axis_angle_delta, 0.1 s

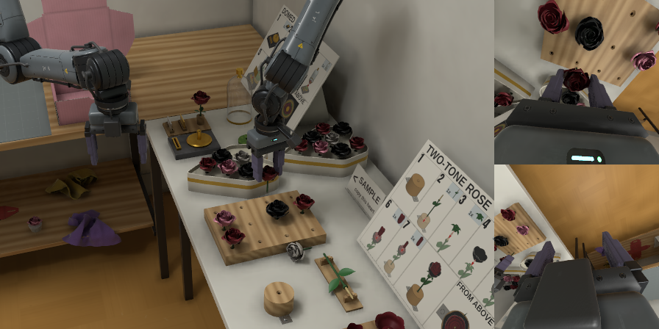R 388 55 261, 0 0 -100, 0 -100 0, 94. L 270 392 123, 1 0 -100, 44 -90 0, 47. Base. Camera 1568 247 1048, -82 6 -57, 7 100 1

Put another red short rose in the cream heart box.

right position: 0.0 0.0 0.0
left position: -2.5 -0.9 3.9; rotation: 0.00 0.06 -1.00 8.9; gripper: 3.4
base: 0.0 0.0 0.0
